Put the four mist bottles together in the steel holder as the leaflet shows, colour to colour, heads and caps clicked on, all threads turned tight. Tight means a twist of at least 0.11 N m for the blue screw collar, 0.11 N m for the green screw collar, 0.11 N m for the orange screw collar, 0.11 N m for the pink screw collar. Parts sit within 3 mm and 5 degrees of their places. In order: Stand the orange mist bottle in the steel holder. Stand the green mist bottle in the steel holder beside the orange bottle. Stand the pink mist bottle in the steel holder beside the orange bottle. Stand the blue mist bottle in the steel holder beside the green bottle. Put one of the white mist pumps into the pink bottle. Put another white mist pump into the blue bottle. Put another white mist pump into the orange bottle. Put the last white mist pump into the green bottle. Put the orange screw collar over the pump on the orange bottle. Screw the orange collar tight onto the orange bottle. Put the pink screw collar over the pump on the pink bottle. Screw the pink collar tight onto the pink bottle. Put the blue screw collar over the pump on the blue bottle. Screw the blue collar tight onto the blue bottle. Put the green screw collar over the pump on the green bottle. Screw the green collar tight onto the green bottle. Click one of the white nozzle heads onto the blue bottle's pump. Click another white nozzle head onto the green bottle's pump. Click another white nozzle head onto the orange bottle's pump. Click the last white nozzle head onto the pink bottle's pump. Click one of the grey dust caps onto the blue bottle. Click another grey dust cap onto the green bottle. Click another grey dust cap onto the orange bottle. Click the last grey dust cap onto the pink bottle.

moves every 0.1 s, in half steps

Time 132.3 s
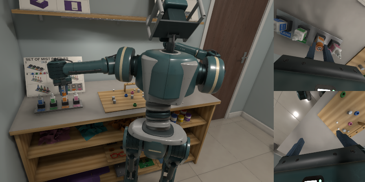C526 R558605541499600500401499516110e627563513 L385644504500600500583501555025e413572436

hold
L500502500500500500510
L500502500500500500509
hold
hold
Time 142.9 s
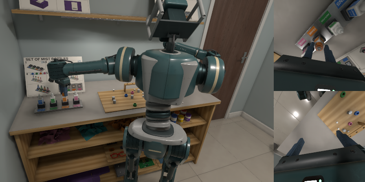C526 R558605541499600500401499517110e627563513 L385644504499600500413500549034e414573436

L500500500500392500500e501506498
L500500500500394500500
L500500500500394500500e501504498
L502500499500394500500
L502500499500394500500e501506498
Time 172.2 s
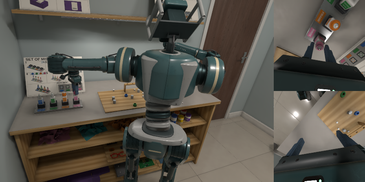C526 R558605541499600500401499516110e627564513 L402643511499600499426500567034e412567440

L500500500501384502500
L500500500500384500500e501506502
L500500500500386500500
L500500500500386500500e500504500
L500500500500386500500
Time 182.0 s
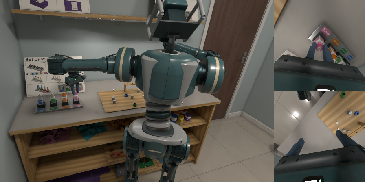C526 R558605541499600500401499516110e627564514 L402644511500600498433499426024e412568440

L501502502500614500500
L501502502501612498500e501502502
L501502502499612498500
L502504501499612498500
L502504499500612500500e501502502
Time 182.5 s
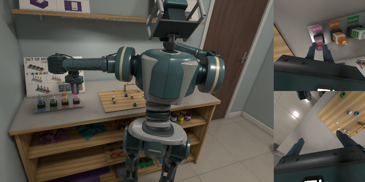C526 R558605541499600500401499516110e627564514 L402644511499600499402499518024e412567441

L502504499501614498500
L500504500501614498500
L501504502499612498500e501498502
L501502502500612500500
L501504502499612498500
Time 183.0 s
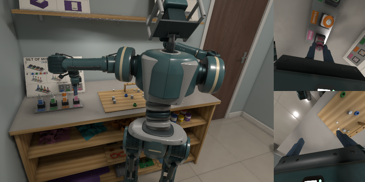C526 R558605541499600500401499516110e627564514 L402644511499600499465501594024e412567441

L502504499499596498500e498498501
L502502499500568500500
L502502499500548500500
L500502500499542498500
L500502500499540498500
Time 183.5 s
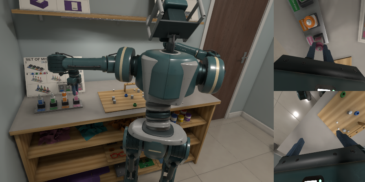C526 R558605541499600500401499517110e627564514 L402644511499600499520501598024e412566441

L500502500499540498500
L502502499500540500500e499504498
L502502499500540500500
L500500500500500500500
hold
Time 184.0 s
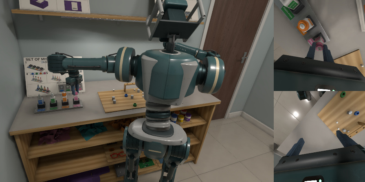C526 R558605541499600500401499517110e627564514 L402644511499600499538502593025e412566441

hold
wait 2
L500500500500502500500
L500500500500510500500
L500500500500518500500
L500500500500522500500
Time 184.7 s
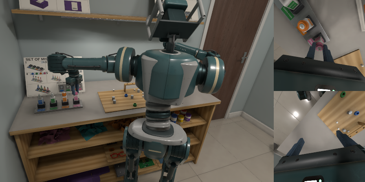C526 R558605541499600500401499516110e627564514 L402644511499600499543502590024e412566441

L500500500500522500500
L500500500500516500500
hold
hold
L500500500500490500500
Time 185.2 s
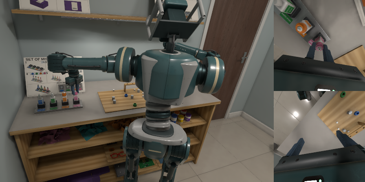C526 R558605541499600500401499516110e627564514 L402644511499600499552501585025e412565441

L500500500500480500512
L500500500500484500500
hold
hold
L502498501500500500506
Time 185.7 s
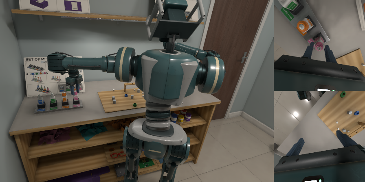C526 R558605541499600500401499516110e627564514 L402644511499600499543501590037e412565441

L512480505
L526464512500504500500
L558472524500516500500e497504511
L589492539500528500500e493508537
L610510549500536500500e489508561
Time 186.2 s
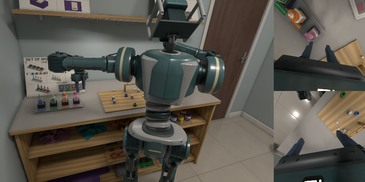C526 R558605541499600500401499517110e627564514 L414639516499600499553501585043e411566444

L620516553499540498500
L624518554499542498500
L626518554499542498500
L624518554501542498500
L624518554501544498500
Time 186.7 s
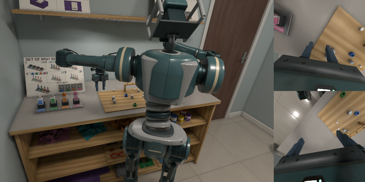C526 R558605541499600500401499516110e627564514 L446644531499600499580501559043e411567469

L624518554500542500500
L623518552500542500500
L617518550501540498500e551510615
L605516547501536498500
L592514542501530498500
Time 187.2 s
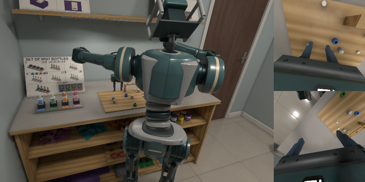C526 R558605541499600501401499517110e627564514 L477648545500600500597501526043e422571500

L575514534501526498500
L554516523502518499500
L535518516500512500500
L519514508500506500500
L509508504
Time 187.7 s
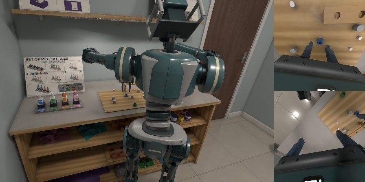C526 R558605541499600500401499516110e627564514 L490652551500600500599500511043e431574511

hold
hold
hold
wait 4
L500516500
L500532500
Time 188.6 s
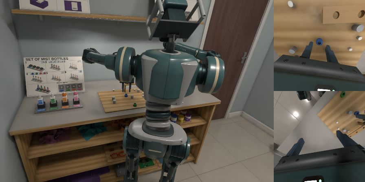C526 R558605541499600500401499516110e627564514 L490654552500600500599500511043e431574512

L499540498
L500538500500502500494
L502532499
L500524500
L500514500
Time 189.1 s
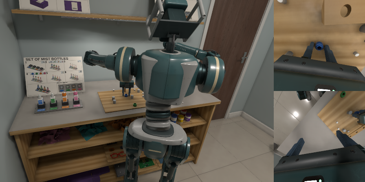C526 R558605541499600500401499517110e627564514 L491663551500600500600500510037e433578513

hold
hold
L500498500500498500463
hold
hold
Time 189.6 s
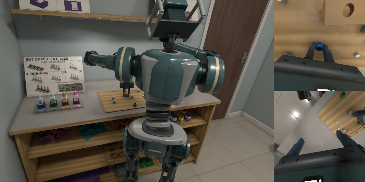C526 R558605541499600500401499516110e627564514 L491663551500600500599500511025e433578513

hold
hold
hold
L498474501500488500500
L496446499500472500500
L486432495500450500500e476470481
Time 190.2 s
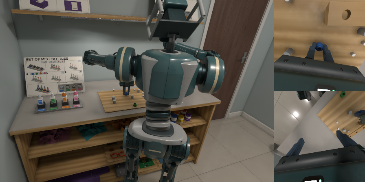C526 R558605541499600500401499516110e627564514 L490658551500600500598500520025e432576512

L474438488500434500500e472470474
L458450482500426500500
L446462477498426501500
L437474473498424501500
L433482472498424501500
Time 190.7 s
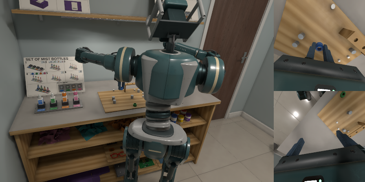C526 R558605541499600500401499516110e627564514 L479645546500600500566500575025e422571500

L433486472498424501500
L435488472500426500500
L433488472501426502500
L433488472499426502500
L433486474498426501500
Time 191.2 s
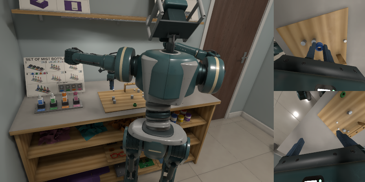C526 R558605541499600500401499516110e627564514 L461642539500600500503500600025e414569483

L435486472500426500500
L433486472500424500500
L433486472498424501500
L433486472498424501500
L433488472500424500500e494500439
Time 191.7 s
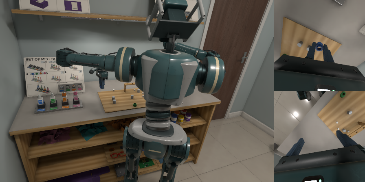C526 R558605541499600500401499517110e627564514 L443638531500600500438500579025e410566466

L433488472500426500500e497502441
L433486472500426500500e498502447
L433486474499426502500e499498451
L433486474499424502500e502500454
L433488472500424500500
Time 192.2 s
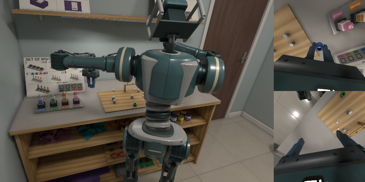C526 R558605541499600500401499516110e627564514 L426635523500600500402500521025e410566451

L435486472500426500500
L433486472500426500500
L433486474501426502500
L435488472498426501500e504504470
L439488473498430501500e506506476
